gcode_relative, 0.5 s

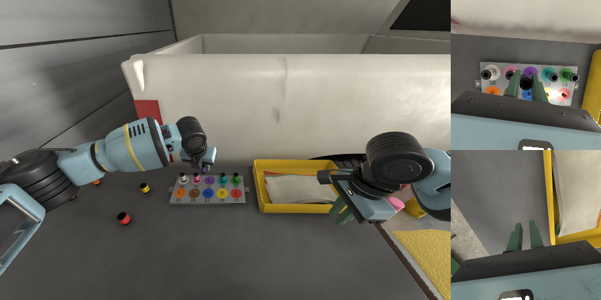R 393 -296 128, -1 0 -100, 100 0 -1, 15. L 605 83 89, 30 -5 -95, -17 -98 -1, 22. Base. Head 0 40. Camera 201 0 515, 77 0 -64, 0 -100 0

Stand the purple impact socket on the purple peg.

T2 G91 G1 X-0.4 Y-14.0 Z-22.0 A-0.2 B-0.2 C-1.0 S14.7
